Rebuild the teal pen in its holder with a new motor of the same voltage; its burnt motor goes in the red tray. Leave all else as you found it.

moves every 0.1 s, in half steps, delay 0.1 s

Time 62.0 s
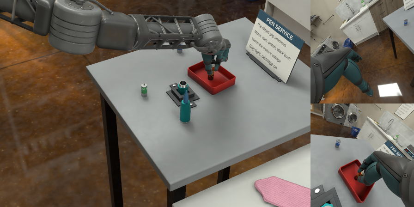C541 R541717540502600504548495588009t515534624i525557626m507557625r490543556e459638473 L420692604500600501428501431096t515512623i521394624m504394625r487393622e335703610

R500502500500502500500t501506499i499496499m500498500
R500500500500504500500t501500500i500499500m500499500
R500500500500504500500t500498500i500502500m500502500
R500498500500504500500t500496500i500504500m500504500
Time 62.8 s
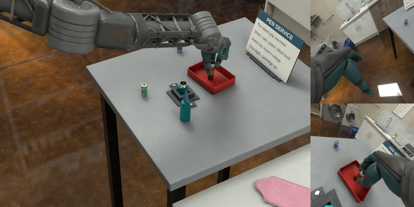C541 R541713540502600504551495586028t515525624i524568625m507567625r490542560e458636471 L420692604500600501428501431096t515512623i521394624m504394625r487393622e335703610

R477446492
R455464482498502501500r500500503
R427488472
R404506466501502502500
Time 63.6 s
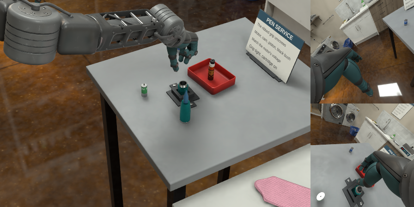C541 R514706531503600503553496585027t515526624i524568625m507568625r490540566e440628450 L420692604500600500428500431096t515512623i521394624m504394625r487393622e336703610

R409514468
R430514475501502502500
R458516485e473494485
R479518494
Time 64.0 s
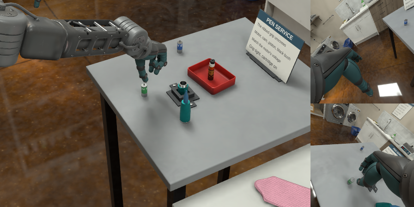C541 R495709524502600504554496584027t515526624i524568625m507568625r490540566e427622442 L419692604500600500428500431096t515512623i521394624m504394625r487393622e336703610

R493512498
hold
hold
hold
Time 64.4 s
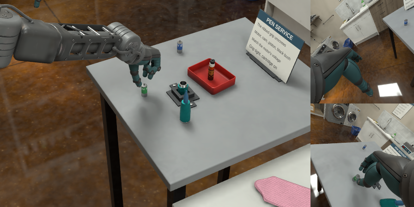C541 R492711523502600504555496584027t515526624i524568625m507568625r490540566e426622441 L420692604500600501428501431096t515512623i521394624m504394625r487393622e336703610

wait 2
R501512502
R501524502499500498500
R500530500
R500526500
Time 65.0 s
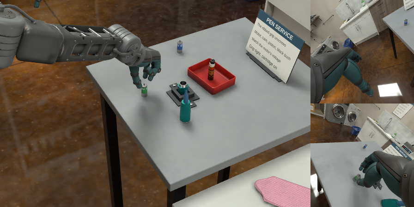C541 R492715523502600504555496584027t515526624i524568625m507568625r490540566e428622442 L420692604500600501428501431096t515512623i521394624m504394625r487393622e336703610

R500516500
hold
hold
hold
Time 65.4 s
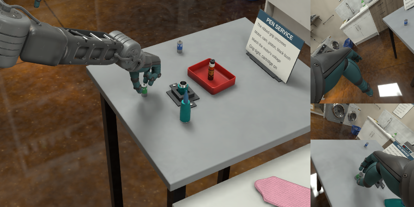C541 R492717523503600504555496584027t515526624i524568625m507568625r490540566e429623443 L420692604500600501428501431096t515512623i521394624m504394625r487393622e336703610

Rt500504500i500495500m500495500
hold
Rt500504500i500495500m500495500
Rt500504500i500495500m500495500
Rt500504500i500495500m500495500
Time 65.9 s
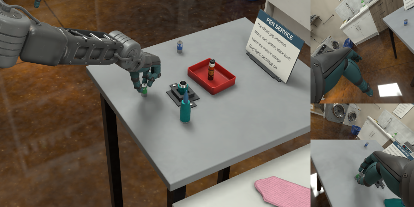C541 R492717523503600504555496584017t515531624i524562625m507562625r490540566e429623443 L420692604500600501428501431096t515512623i521394624m504394625r487393622e336703610

Ri500495500m500495500
Rt500504500i500495500m500494500
Rt500502499i500499499m500499499
Rt500506498i499498499m499498498r500500499
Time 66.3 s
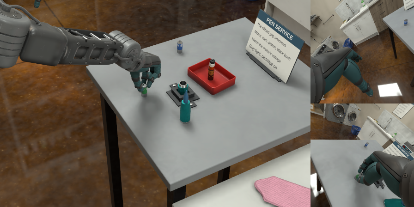C541 R492717523503600504555496584011t515532625i524558626m507558626r490540566e429623443 L420692604500600501428501431096t515512623i521394624m504394625r487393622e336703610

Rt501511496i499497498m499496497r500500497
R500494500t501512497i499495499
R500484500i499495498m500495498r500500497
R502466501t501510497r500500497
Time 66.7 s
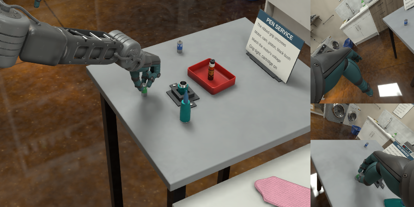C541 R492716523503600503555496584009t515534624i524559625m506558625r490540563e428622443 L420692604500600501428501431096t515512623i521394624m504394625r487393622e336703610

R507448502500502500500i499494498
R523444500500510500500r500500497
R546454499500520500500
R569468500500532500500r500501497
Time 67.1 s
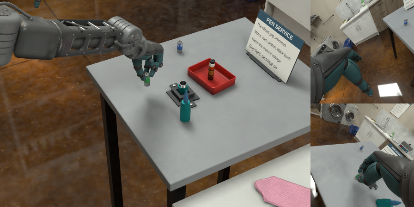C541 R495707523503600503559496581009t515534624i524558625m506558625r490540560e425621441 L419692604500600501428501431096t515512623i521394624m504394625r487393622e336703610

R590480501500540500500
R594488499500542500500
R581492499500536500500r500501498
R556500498499526498500
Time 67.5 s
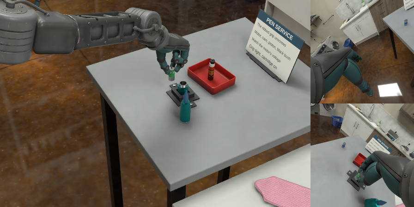C541 R513703523503600503579496562009t515534624i524558625m506558625r490541557e432623445 L420692604500600501428501431096t515512623i521394624m504394625r487393622e336703610

R529512500499514498500
R510514499500506500500
R504508499
hold
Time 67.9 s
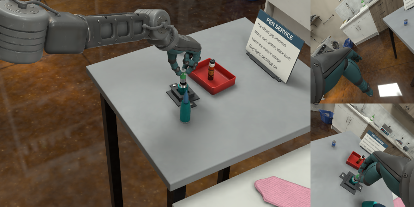C541 R519704523503600503584496554009t515534624i524558625m506558625r490542556e437625448 L419692604500600501428501431096t515512623i521394624m504394625r487393622e336703610

hold
R498500501
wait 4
R502502499
R502504499
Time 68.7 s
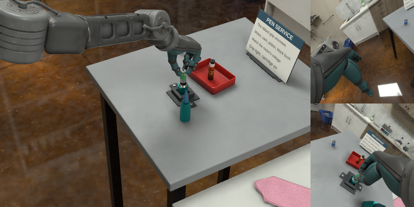C541 R519705523503600502584496554009t515534624i524558625m506558625r490542556e437625448 L420692604500600501428501431096t515512623i521394624m504394625r487393622e336703610

R502508499
R500508500
R501508502
R501508502
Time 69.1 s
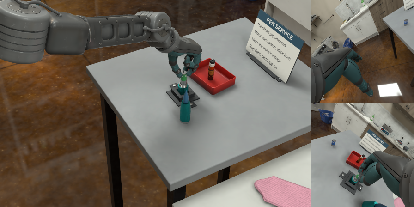C541 R519706523503600502584496554009t515534624i524558625m506558625r490542556e437625449 L420692604500600501428501431096t515512623i521394624m504394625r487393622e336703610

hold
hold
hold
R500510500501512502500
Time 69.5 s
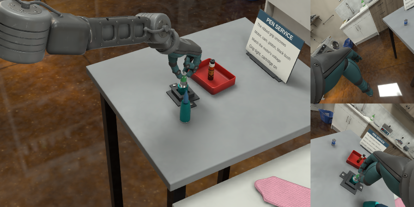C541 R519707523503600502584496554009t515534624i524558625m506558625r490542556e438625449 L420692604500600501428501431096t515512623i521394624m504394625r487393622e336703610

R500518500501524502500
R498526501500534500500
R498528501498542501500
R498522501498548501500
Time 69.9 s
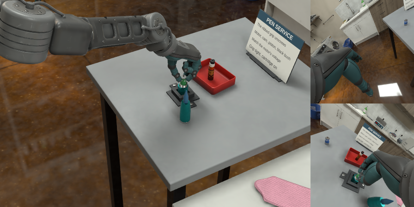C541 R519711523503600502593497537009t515534624i524558625m506558625r490542556e439626450 L420692604500600501428501431096t515512623i521394624m504394625r487393622e336703610

R498510501499552498500
R500504500499548498500
R500504500500538500500
R500502500500522500500
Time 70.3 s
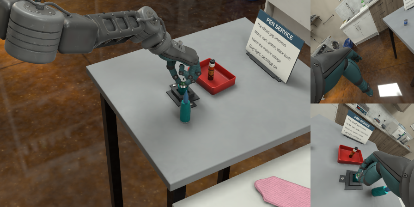C541 R519713523503600501600497503009t514534624i524558625m506558625r490542556e443628453 L420692604500600501428501431096t515512623i521394624m504394625r487393622e336703610

hold
hold
hold
R500504500501498502500t502507498i499496498m500496498r500501500
R500502500501496502500t501502500i500499500m500499500
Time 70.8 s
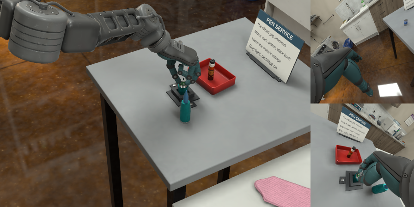C541 R519713523503600500600497497009t514534624i524557625m506558625r490542556e444629454 L420692604500600501428501431096t515512623i521394624m504394625r487393622e336703610

R498502499500494500500t500499500i500501500m500501500r500499500
R498500499t500497500i500504500m500504500r500499500
R500488500t500495500i500505500m500505500
R503474503t500493500i500509500m500509500r500499504
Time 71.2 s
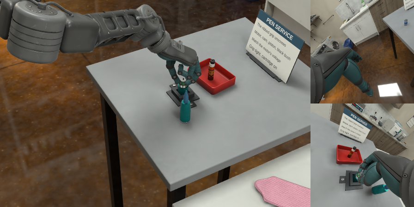C541 R519713523503600500600497500014t514532624i524560625m506561625r490542556e444629454 L420692604500600501428501431096t515512623i521394624m504394625r487393622e336703610

R517460514t501496500m500506500r500499505
R534456530i500504500r500499505
R559466551500502500500r500499506
R578478567r500499505
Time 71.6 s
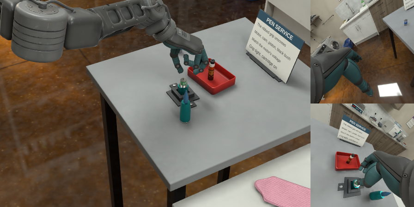C541 R524704527504600501600496500026t515527624i524568625m506567625r490541561e445629455 L419692604500600501428501431096t515512623i521394624m504394625r487393622e336703610

R577488569500502500500e561522574
R563494557500504500500r500500502e546514566
R539504534e530506545
R519516515
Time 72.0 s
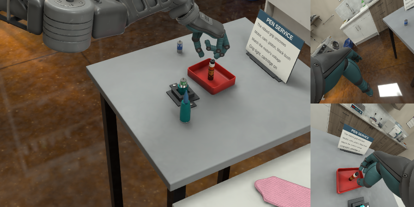C541 R539702540503600501600497497026t515527624i524567625m506568625r490540566e456633469 L420692604500600501428501431096t515512623i521394624m504394625r487393622e335703610

R507512504499500498500
hold
R500502500
hold
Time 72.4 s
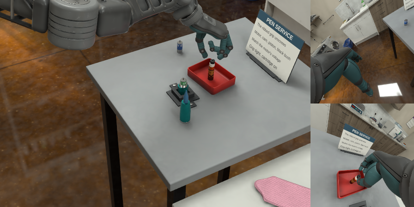C541 R541704541504600500600496497026t515527624i524567625m506568625r490540566e458634472 L420692604500600501428501431096t515512623i521394624m504394625r487393622e335703610

hold
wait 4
R500506500
R500516500
R498532499
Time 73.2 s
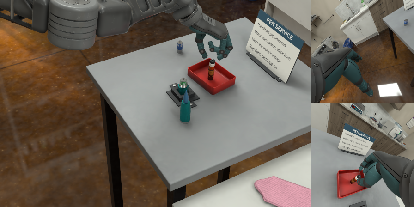C541 R541705541504600500600496497026t515527624i524567625m506568625r490540566e458634472 L420692604500600501428501431096t515512623i521394624m504394625r487393622e335703610

R498540499
R498536499
R500524500499500498500
R500512500
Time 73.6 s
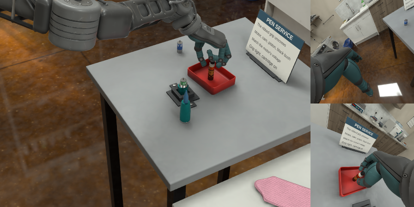C541 R540713541504600500600496497026t515527624i524567625m506568625r490540566e459636474 L419692604500600501428501431096t515512623i521394624m504394625r487393622e335703610

R500504500
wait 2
Rt500503500i500496500m500496500
hold
Ri500496500m500496500
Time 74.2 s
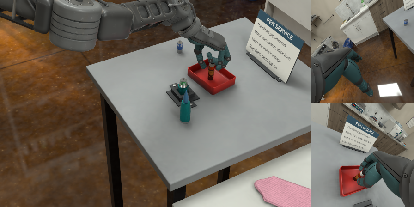C541 R540714541504600500600496497023t515528624i524566625m506566625r490540566e459636474 L420692604500600501428501431096t515512623i521394624m504394625r487393622e335703610

Rt500503500i500495500m500495500
hold
Rt500503500i499495500m500495500
Rt500503500i499495500m500495500
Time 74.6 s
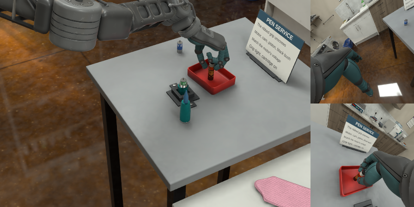C541 R540714541504600500600496497015t515531624i524561625m506561625r490540566e459636474 L420692604500600501428501431096t515512623i521394624m504394625r487393622e335703610

Ri500495500m500495500
Rt500503500i500495500m500495500
Rt500501500i500499500m500499500
Rt501506498i499498498m500499498r500500499
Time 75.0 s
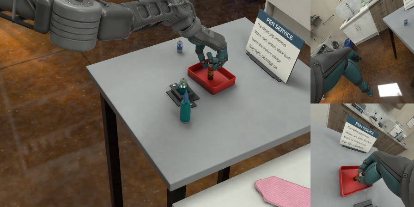C541 R540713541504600500600496497009t515532624i524556626m506556626r490540566e459636474 L420692604500600501428501431096t515512623i521394624m504394625r487393622e335703610

Rt501511497i499497498m500497498r500500497
R500494500i499496498m500496497
R499482498t501510497i499495498m499495498r500500497
R489468491i499494498r500500497
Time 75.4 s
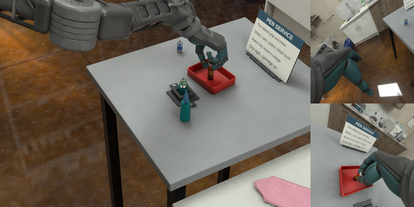C541 R540713541504600500600496497007t515534624i524556625m507557625r490540564e459636474 L419692604500600501428501431096t515512623i521394624m504394625r487393622e335703610

R475460478
R451466460m500495498r500500497
R428480440
R422490433r500501497
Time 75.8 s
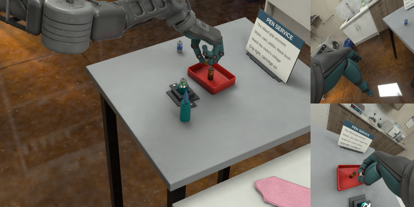C541 R533705535505600500600495497006t515535624i524556625m506556625r490540560e451632462 L420692604500600501428501431096t515512623i521394624m504394625r487393622e335703610

R431496441
R450502458
R472512477r500501498
R487514491
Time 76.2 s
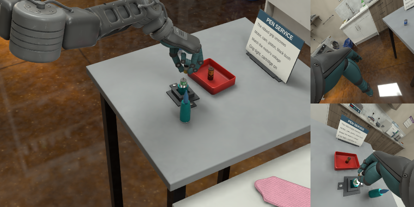C541 R520705524505600500600495497007t515535624i524556625m506556625r490541558e443628453 L419692604500600500428500431096t515512623i521394624m504394625r487393622e335703610

hold
Rr499502499
R501500498
hold
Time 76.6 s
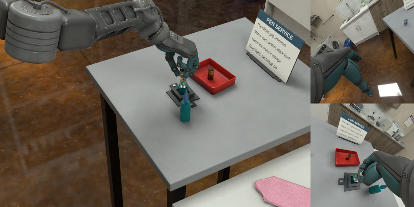C541 R519707523504600500600496497007t515535624i524556625m506556625r490543556e442628453 L420692604500600501428501431096t515512623i521394624m504394625r487393622e335703610

hold
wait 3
R504502499
R506506498
R504506499
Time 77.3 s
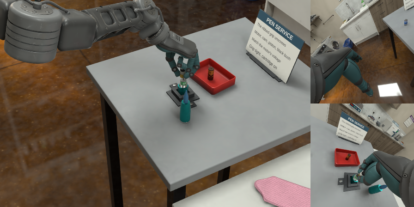C541 R519707523504600500600496497007t515535624i524556625m506556625r489544555e442628453 L419692604500600501428501431096t515512623i521394624m504394625r487393622e335703610

R500504500
R500506500
R501508502
R501508502
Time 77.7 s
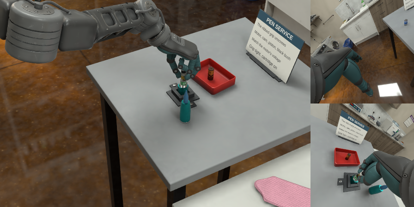C541 R519708523504600500600496497007t515535624i524556625m506556625r489544555e443628453 L420692604500600501428501431096t515512623i521394624m504394625r487393622e335703610

R500506500
R500504500
R500502500
hold
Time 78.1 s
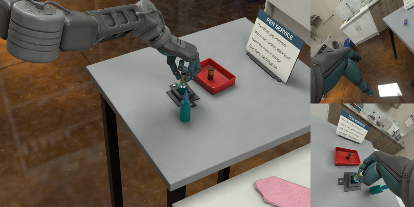C541 R519709523504600500600496497007t515535624i524556625m506556625r489544555e443628453 L420692604500600501428501431096t515512623i521394624m504394625r487393622e335703610

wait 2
R500500500
Rt500505499i499497499m500497499
R500500500500498500500t500501500i500499500m500499500
R500500500500496500500t500498500i500502500m500502500
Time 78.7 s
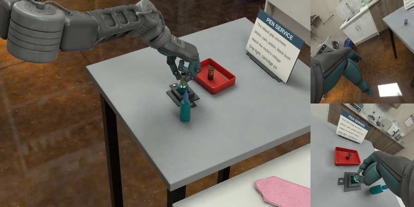C541 R519709523504600500600496497007t515534624i524556625m506556625r489544555e443628453 L420692604500600501428501431096t515512623i521394624m504394625r487393622e335703610

R500498500500496500500t500496500i500504500m500505500
R500494500500496500500t500489500i500513500m500513500r500499502
R500484500t500486500i500517500m500516500r501497506
R499468498t500491500i500513500m500512500r501497506
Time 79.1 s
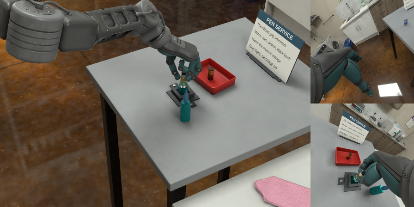C541 R519709523504600500600496500016t515530624i524561625m506562625r489543556e443628453 L420692604500600501428501431096t515512623i521394624m504394625r487393622e335703610

R500452494500498500500i500506500m500505500r501498507e485498484
R500448477500490500500r500499505e469498474
R502456456500480500500r500500504e454488466
R500472431501472502500
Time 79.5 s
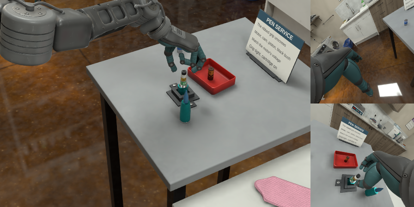C541 R520700521505600500600495503038t515521624i524573625m506573625r490540564e439627450 L420692604500600501428501431096t515512623i521394624m504394625r487393622e335703610

R502482414501464502500
R501488412500464500500
R501492425500470500500
R502502449500478500500
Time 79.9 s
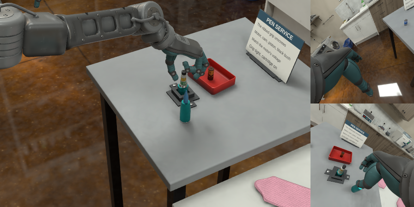C541 R520695504504600501596496526037t515521624i524573625m506573625r490540566e426623442 L420692604500600500428501431096t515512623i521394624m504394625r487393622e335703610

R501512475500488500500
R499514490500494500500
hold
hold
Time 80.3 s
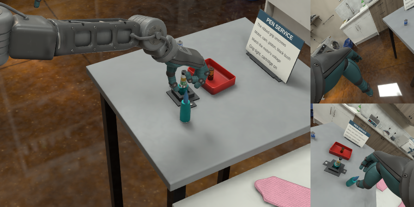C541 R520697497504600502593496536037t515521624i524573625m506573625r490540566e423621440 L420692604500600501428501431096t515512623i521394624m504394625r487393622e335703610

hold
hold
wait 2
R500514500
R500528500
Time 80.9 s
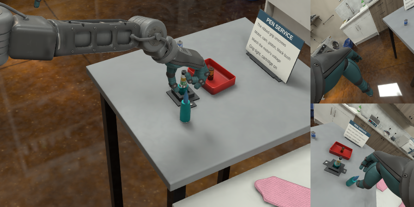C541 R520697497504600502593496537037t515521624i524573625m506573625r490540566e423621440 L420692604500600501428501431096t515512623i521394624m504394625r487393622e335703610

R500546500
R500558500e519514509
R499566502e522518510
R499564502
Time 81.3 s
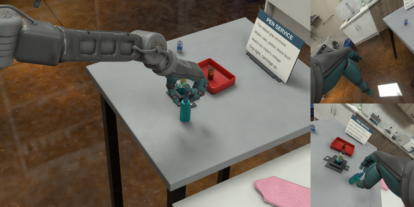C541 R520709497504600502593496537037t515521624i524573625m506573625r490540566e427623442 L420692604500600501428501431096t515512623i521394624m504394625r487393622e335703610

R498552501
R499536498
R500518500
R500506500
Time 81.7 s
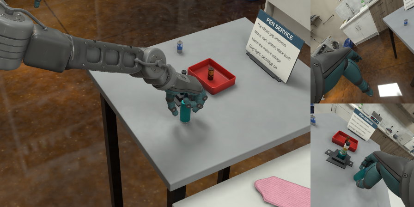C541 R519718497504600502593496537037t515521624i524573625m506573625r490540566e430625444 L420692604500600501428501431096t515512623i521394624m504394625r487393622e336703610

hold
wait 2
Rt500504500i499495500m500495500
hold
Rt500504500m500495500
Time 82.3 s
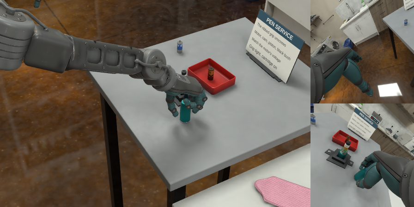C541 R519718497504600502593496537031t515523624i524570625m506569625r490540566e430625444 L420692604500600501428501431096t515512623i521394624m504394625r487393622e336703610

Rt500503500i500496500m500495500
Rt500503500i500496500m500495500
Rt500503500i500496500m500495500
Rt500503500i500496500m500495500
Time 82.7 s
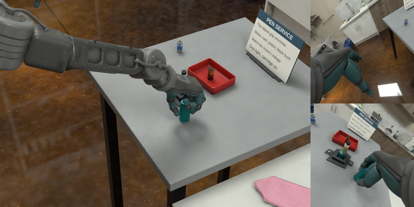C541 R519718497504600502593496537025t515526624i523566625m506565625r490540566e430625444 L420692604500600501428501431096t515512623i521394624m504394625r487393622e335703610

Rt500499500i500495500m501500500
Rt500501500i500499500m500499499
Rt500507498i500499499m500497498r500500499
Rt501512498i500498499m500495498r500500497
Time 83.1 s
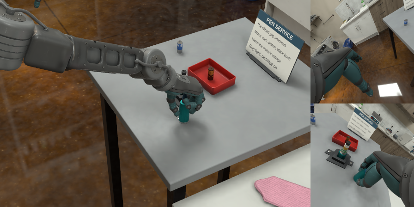C541 R519718497504600502593496537023t515525624i524564625m506563625r490540566e430625444 L420692604500600501428501431096t515512623i521394624m504394625r487393622e335703610

Rt501509498m500496499
R500498500r500500497
R501488502i499496499m500495499r500500497
R500472500t500507498
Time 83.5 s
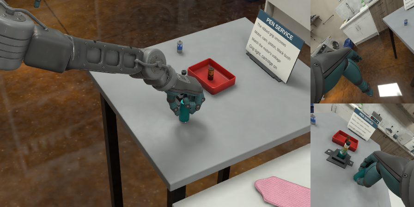C541 R519717497504600502593496537022t516527624i524564625m506564626r490540562e430625444 L420692604500600501428501431096t515512623i521394624m504394625r487393622e335703610

R500452500r500500497
R500436500
R502428501r500501497
R501428504500494500500e478492490
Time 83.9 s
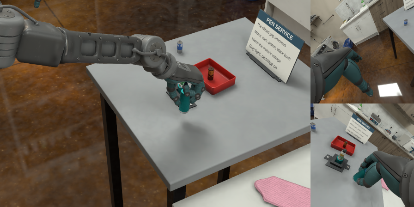C541 R519707497504600502593496537022t516527624i524564625m507563626r490541559e427622442 L420692604500600501428501431096t515512623i521394624m504394625r487393622e335703610

R501436510500474500500t500509498m499495498r500501498e485502492
R499450519500454500500t500511498i499495499r500501498e494512495
R501470525500440500500
R502488529500434500500m500494497r499501499
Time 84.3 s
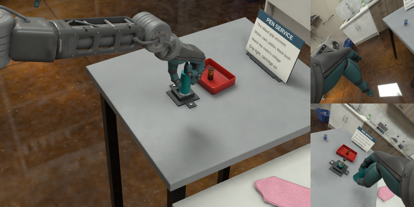C541 R519694500504600502582496557021t516527624i524564625m506563626r490542556e423622440 L420692604500600501428501431096t515512623i521394624m504394625r487393622e335702610

R500494529500430500500i499494498
R501494531502426499500
R501496533502422499500
R502494535500420500500
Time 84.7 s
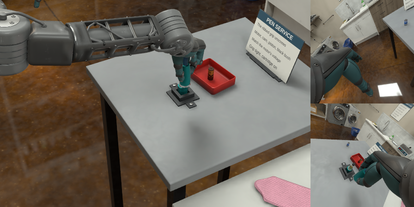C541 R520693507502600504537495593021t516527624i523563625m506562625r489543556e433628445 L419692604500600501428501431096t515512623i521394624m504394625r487393622e335702610

R502494535500420500500
R502494535500420500500
R502496535500422500500t499512497i500496499m500495499
R500496535500422500500
